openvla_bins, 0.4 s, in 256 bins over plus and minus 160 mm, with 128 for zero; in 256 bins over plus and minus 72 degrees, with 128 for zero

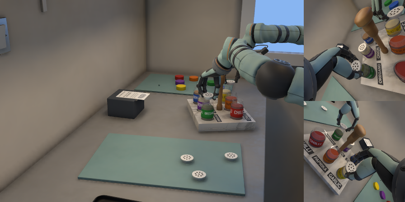R 304 -81 1380, 0 94 33, -97 7 -22, 33, tips 13 15 105, 20 62 106, 5 61 106. L 199 -21 1237, 0 93 36, 68 26 -69, 30, tips 13 -17 105, 20 -59 105, 6 -61 106. Base. Camera 530, -1 -94 -35

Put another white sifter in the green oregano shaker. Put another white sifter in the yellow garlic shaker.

120 129 135 128 128 128 95 128 128 128 128 128 128 128 128 128 128 128 128 128 128 128 89 128 128 128 128 128 128 128 128 128 128 128 128
